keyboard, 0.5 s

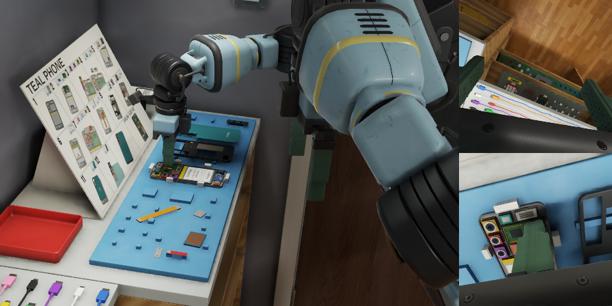R -87 713 1357, 0 100 0, 16 0 99, 0. L 128 410 784, 0 100 0, 10 0 -99, 110. Base. Camera 744, 3 45 89, 100 -7 0

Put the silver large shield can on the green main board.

R> d24 r21 s58 e6 z31
